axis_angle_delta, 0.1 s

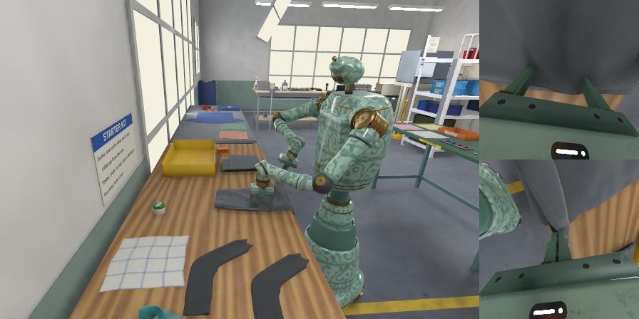R 309 -136 882, 37 1 -93, 93 -4 37, 2. L 465 105 816, 0 0 -100, -99 15 0, 90. Base. Camera 684 1250 1518, -8 -93 -36, -100 8 2

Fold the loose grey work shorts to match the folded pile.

right position: -2.1 -0.1 -0.9; rotation: -0.04 -1.00 -0.01 1.3; gripper: 0.0
left position: 0.0 0.1 -0.3; rotation: 0.97 -0.13 0.22 0.1
